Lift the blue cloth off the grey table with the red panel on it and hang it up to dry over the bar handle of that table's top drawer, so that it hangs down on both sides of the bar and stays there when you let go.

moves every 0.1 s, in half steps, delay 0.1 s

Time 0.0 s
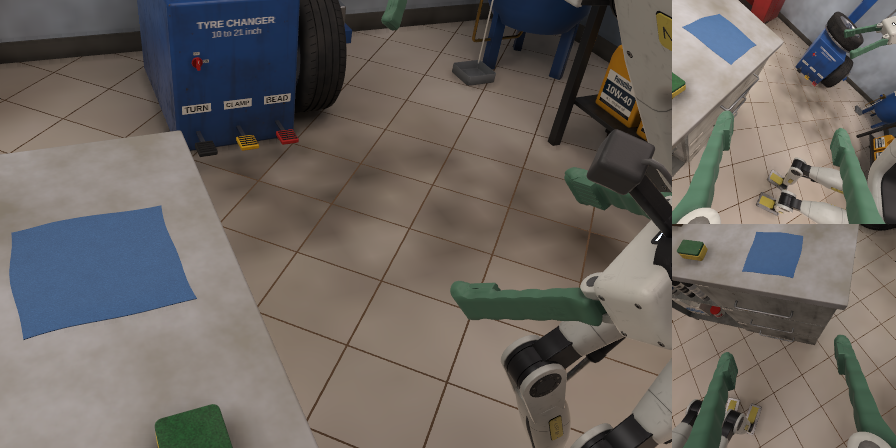C539 R516591485457581460431499572124e572534586 L546585354465555576569460561124e639572277

hold
R495504502494500500500
R484510507485500499496
R476516512479500498500
R474518512479500498500
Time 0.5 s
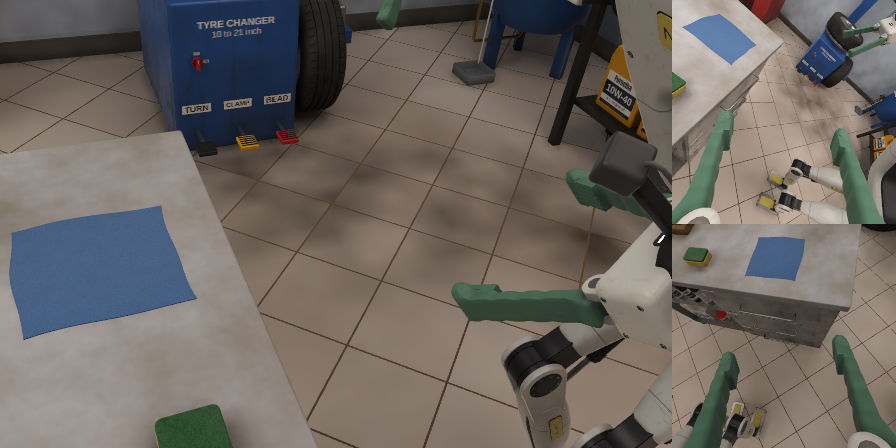C539 R513593486457577453431506572120e570549590 L546585354465555576569460561124e639572277

R476518508478500500500
R478520502480500501495
R481528495478498502500
R478534491477498504500e496644481
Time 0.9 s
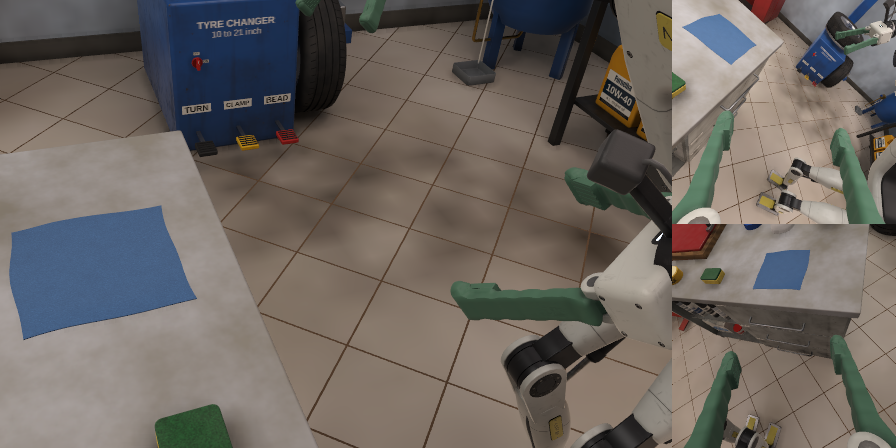C539 R508597487458568440430517569115e565581590 L546585354465555576569460561124e639572277

R475540486477498504495e518624486
R466552472474496505500e533598487
R455562451474494507496e530588484
R450560440481492505500e511546489
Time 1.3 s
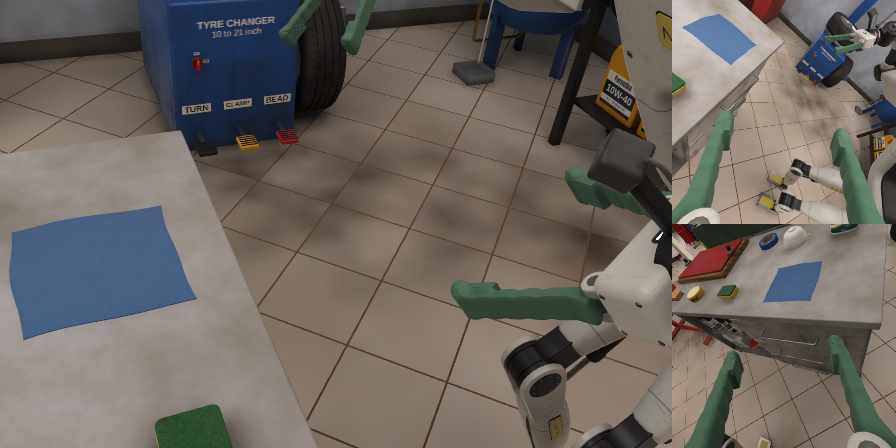C539 R501608480459554427427528562106e570603587 L546585354465555576569460561124e639572277

R449552438488492504500e482514485
R454542442495492502495e464500482
R461532444497492501500e454504474
R464526448502492501500e449516465
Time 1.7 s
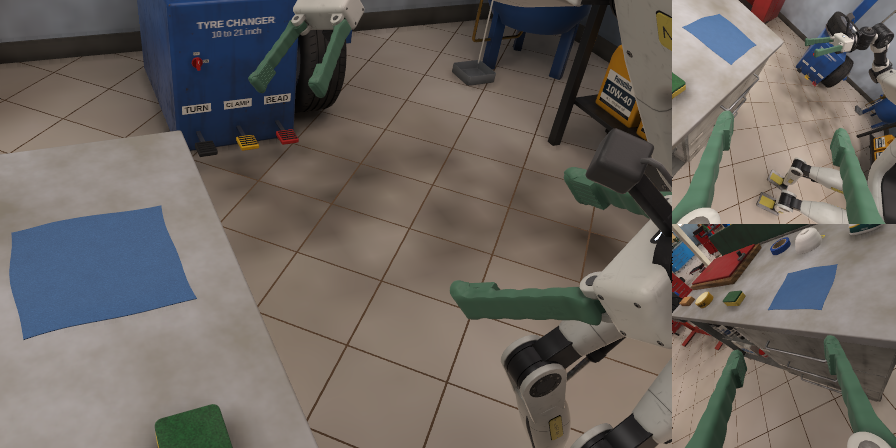C539 R491618468463550422422530556101e563605582 L546585354465555576569460561124e639572277

R464526450504494501496e444538444
R463526445506492500500e437548429
R463528441509490499500e431534424
R460528437511490498496e426522418
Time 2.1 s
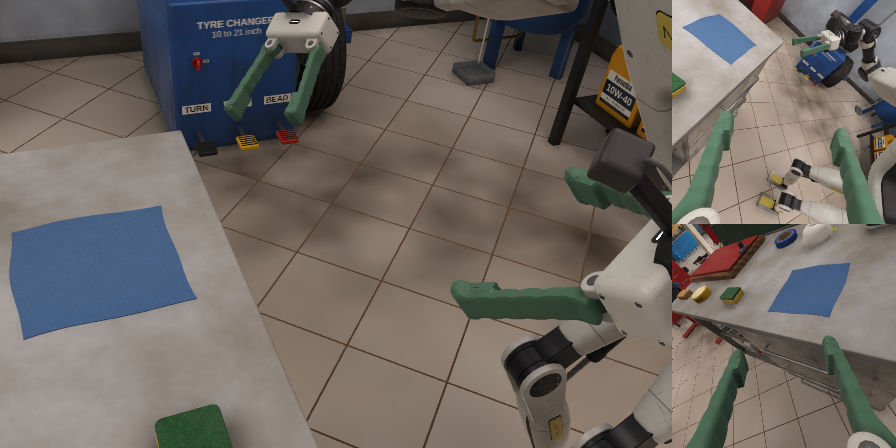C539 R484624456468553421419528551097e550613568 L546585354465555576569460561124e639572277

R458528430516490498500e421514403
R455530423520490497496
R452530419524488499500
R452530417529488498496
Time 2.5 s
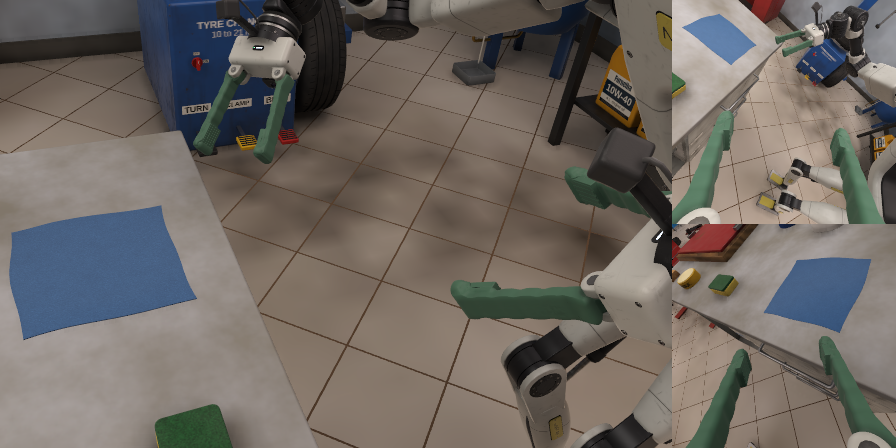C539 R474631440476564427415523547089e533613546 L546585354465555576569460561124e639572277

R455526421533488498500
R460522425535488498500
R465520429535488498497e442416383
R468518432534490500500e451402387
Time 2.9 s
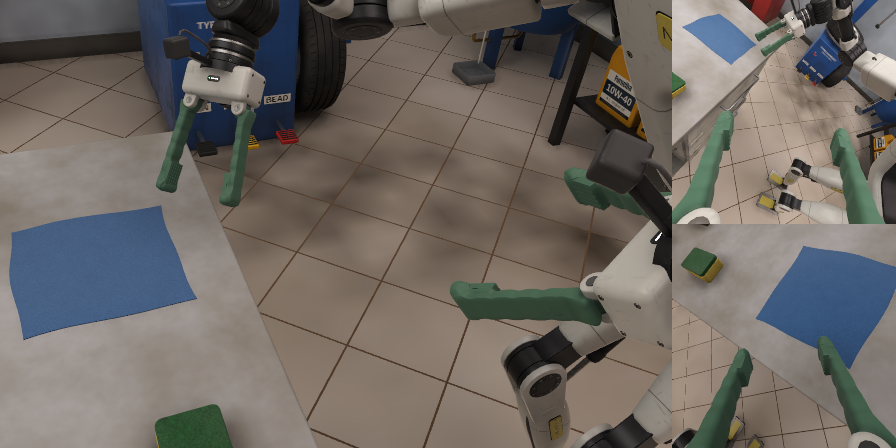C539 R466636423485580442410514542082e519599520 L546585354465555576569460561124e639572277

R467514440536490501497e465394384
R472512444536490501500e481394377
R477510453532492501500e496408383
R483506466525494503500
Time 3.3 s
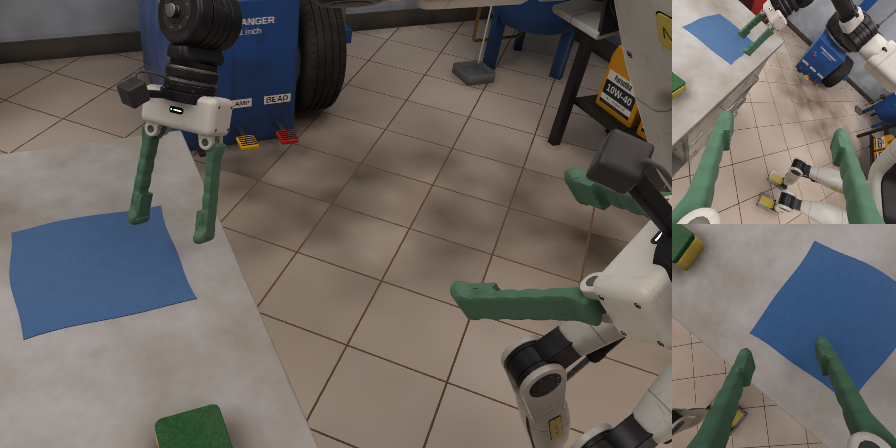C539 R460639411488592462407504537079e514578494 L546585354465555576569460561124e639572277

R488502480516496502500
hold
hold
hold
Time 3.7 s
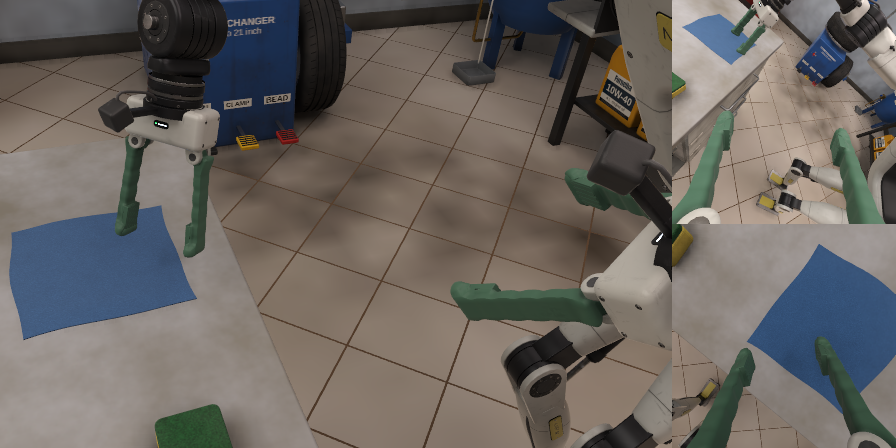C539 R459639409488594468406500535079e516572484 L546585354465555576569460561124e639572277

hold
R496516481
R489530466e511496461
R488538459e516496446
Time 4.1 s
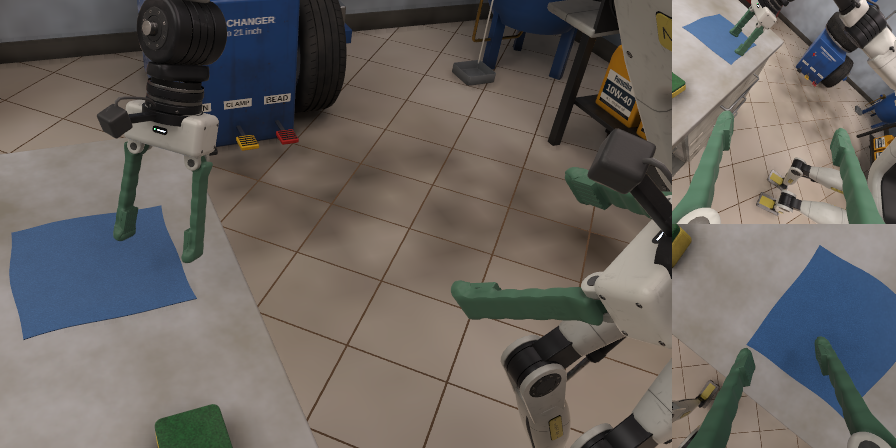C539 R458642405488594468407500536079e517572480 L546585354465555576569460561124e639572277

R486536463e520500443
R491532473e517506455
R495530485e511512476
R495526492499500502500e506512490
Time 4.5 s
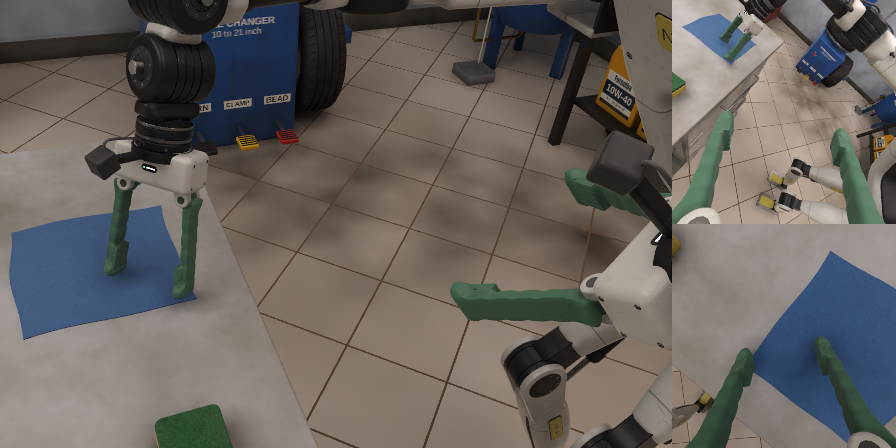C539 R456649399488594468407500536079e520573470 L546585354465555576569460561124e639572277

R498526495
R499526497500500500497
R499526497500500500509
hold
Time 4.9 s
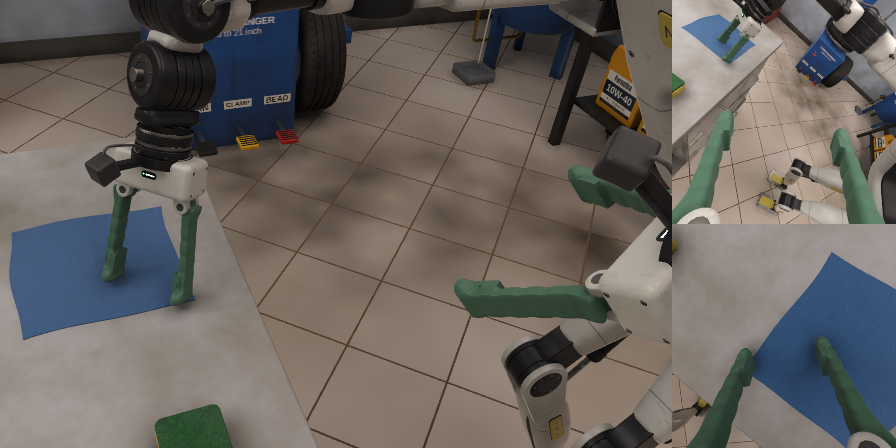C539 R456650399488594467407500535078e520573469 L547585354465555576569460561124e639572277

hold
hold
hold
R500524500503500499490
R501522503503500499490
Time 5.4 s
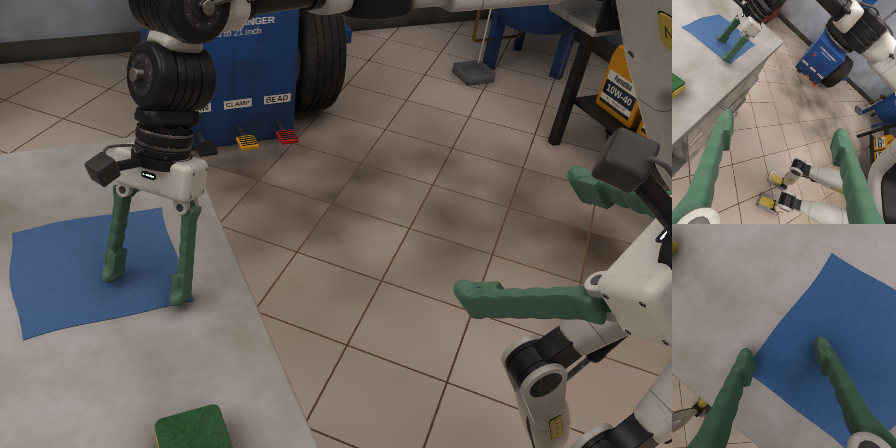C539 R456650399488594467407500535078e520573469 L547585354465555576569460561124e639572277

R501522503500500500490
R498522506500500500490
R500522506503500499490
R500522504503500499490
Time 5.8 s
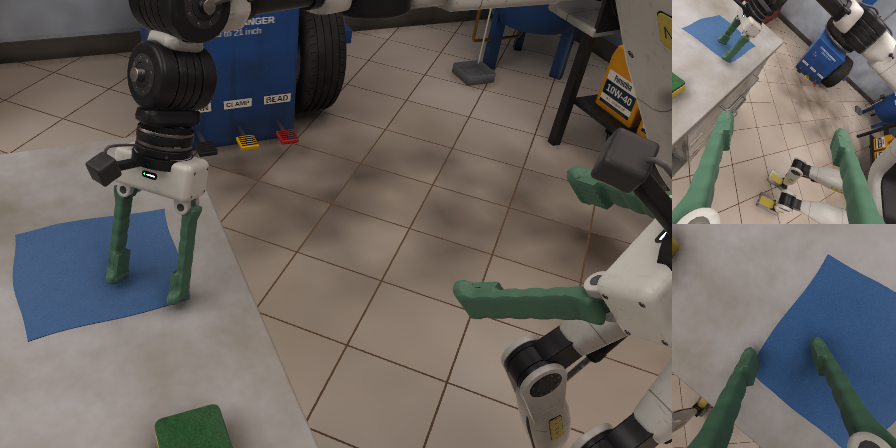C539 R456650399488594467406500535068e520573470 L547585354465555576569460561124e639572277

R500522506503500499490
hold
R502522507
R502522507500502500490
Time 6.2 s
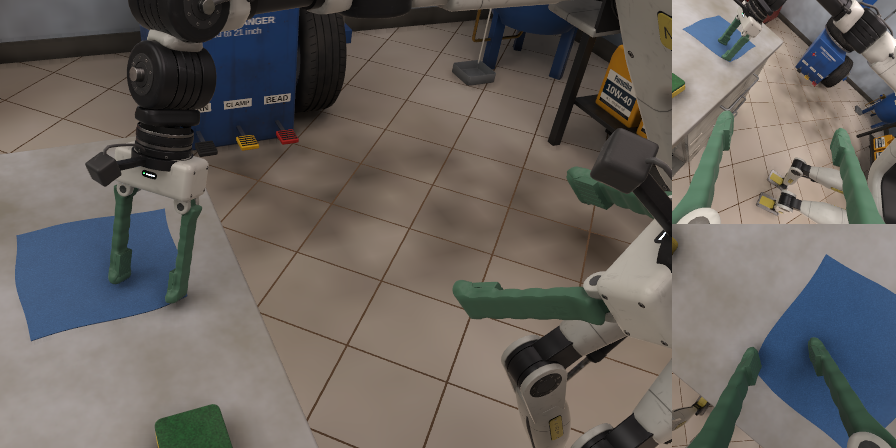C539 R456650399488594468406500535058e520573470 L547585354465555576569460561124e639572277

R502522507500502500490
R499522508503500499490
R500522506503500499490
R500522504502500501490
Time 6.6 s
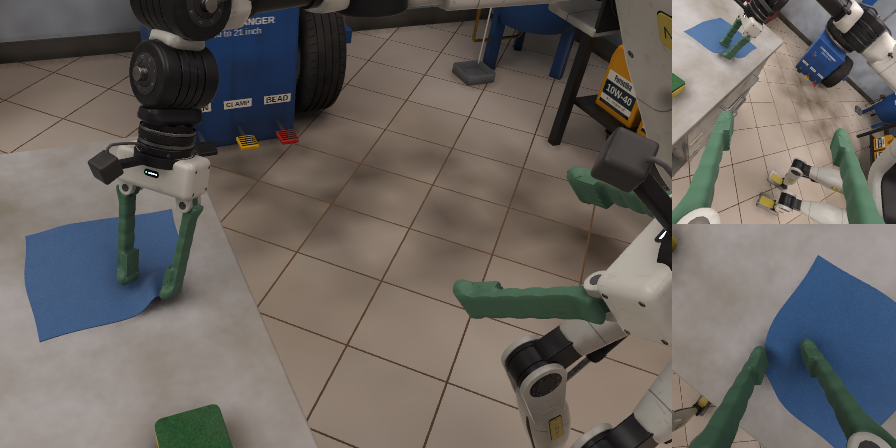C539 R456650400488594468407500536039e519574472 L547585354465555576569460561124e639572277

R500522504500500500490
R499522504501500498490
R498522506503500499490
R499520502503500499490
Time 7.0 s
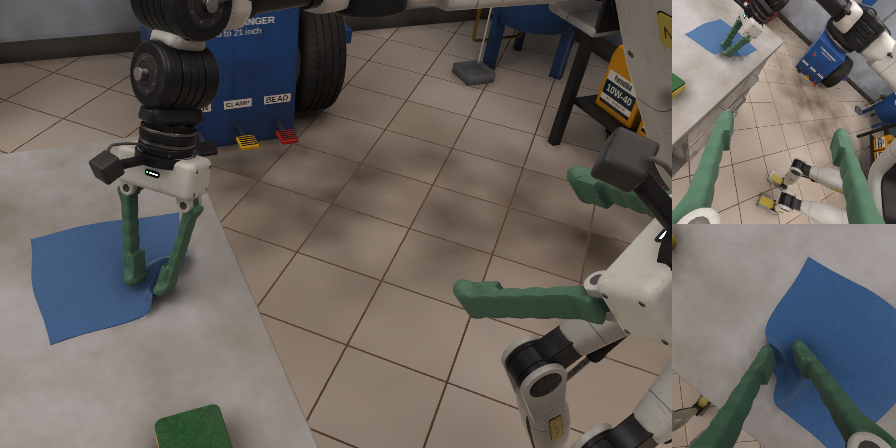C539 R457650400488594468407500536019e519574473 L546585354465555576569460561124e639572277

R499520502500500500490
R499518502500500500493
hold
R499516504501500498495
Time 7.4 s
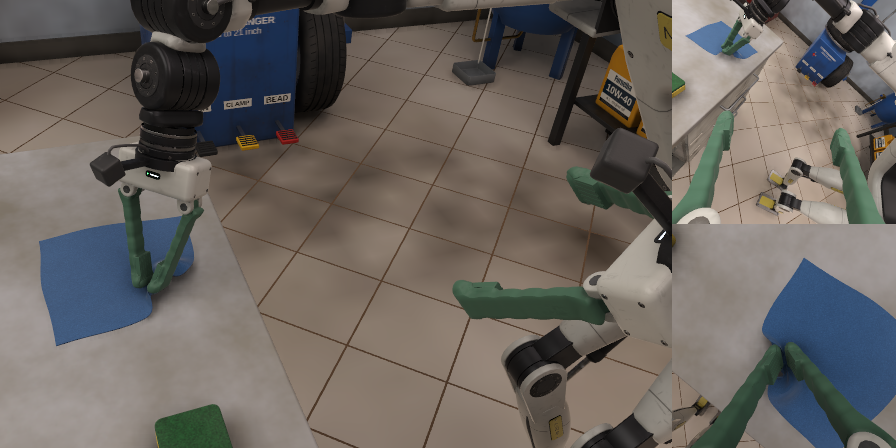C539 R457651400488594468407500536005e519574473 L546585354465555576569460561124e639572277

hold
R499516502
hold
R499516502
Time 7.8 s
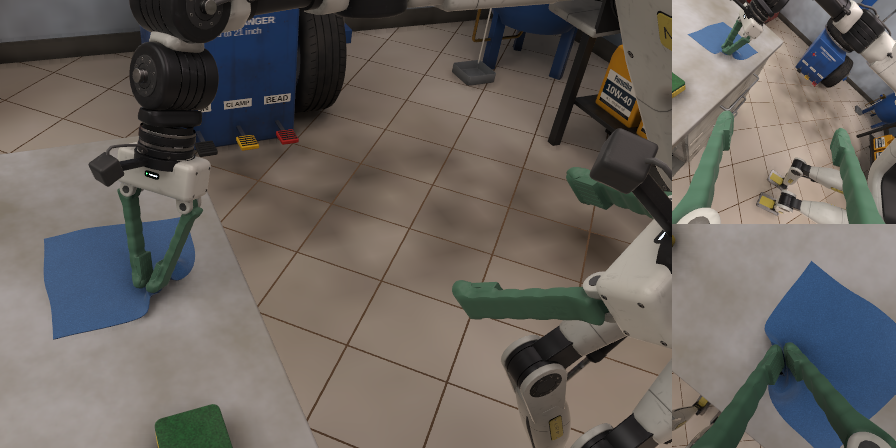C539 R457651400488594468407500536002e519574473 L546585354465555576569460561124e639572277

R499514502 L498502499500500500494
R500496500502498501500 L492518510499496502500
R503472499501496503500 L486538527498492506483
R505444498499494502500 L480562542496488509500
R511428500499492502500 L477574553496484511487
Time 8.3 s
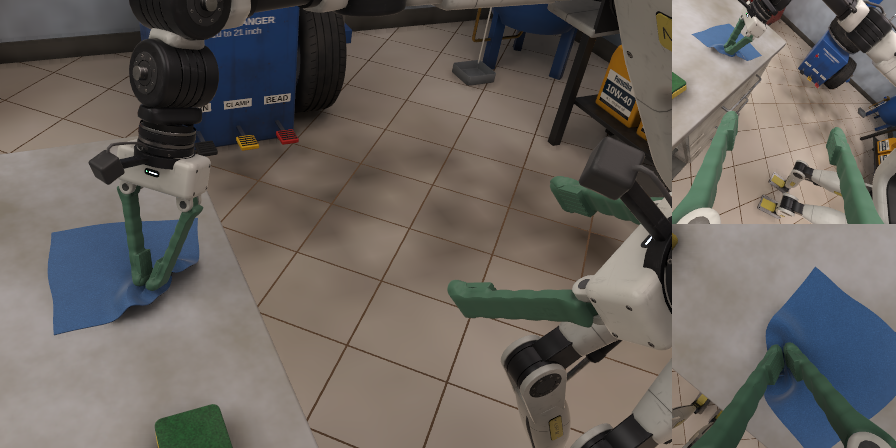C539 R457647400487594468406499534002e518571474 L544591357461555574568463564107e640576277

R523426507499482504500 L475584559497482514500
R539434515499472504500e484464558 L473588560496480516484
R548440525499466502500e487454568 L472590562496480516500
R555442530501464503500e492452565 L473590565496480516484
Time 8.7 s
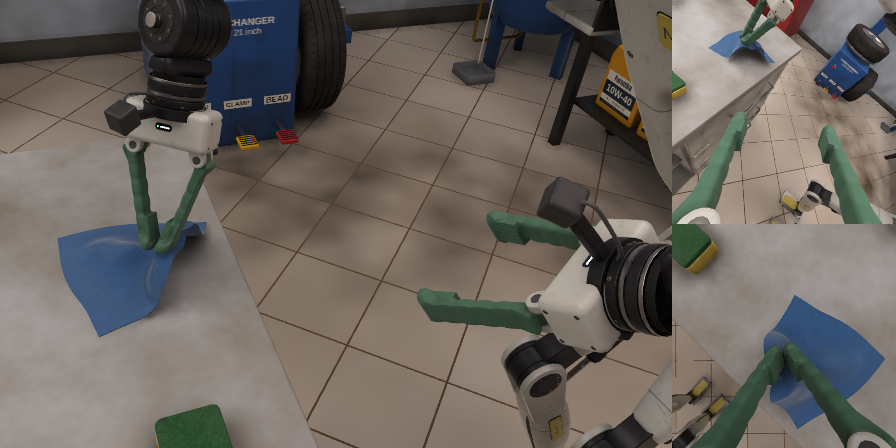C539 R463632402489593465402496519002e516563485 L538608370447553566562472573084e639589279

R562442533500462504500e495450573 L474588563496480516500
R571444534500460504500e498442577 L475588561495480513485
R580452542501462503500e504446579 L475590561495480513500
R589456547500464504500e511446583 L472590562494480515485
